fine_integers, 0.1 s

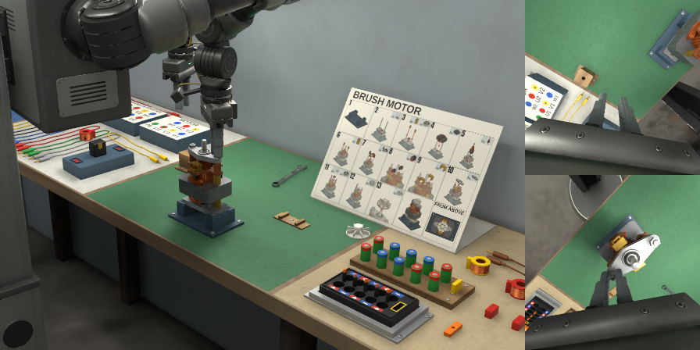R 383 -88 1073, 0 0 -100, 34 94 0, 12. L 460 179 1103, 0 0 -100, -87 -50 0, 22. Base. Camera -483 -1360 1678, 57 72 -40, 79 -61 1
38343,-8836,107290,5471,30919,33,1219,45973,17914,110278,27150,-15769,-26,2228,0,0,0

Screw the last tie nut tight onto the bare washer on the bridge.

38361,-8831,107276,9980,29770,27,915,45970,17934,110273,27149,-15769,-30,2228,-10,0,1
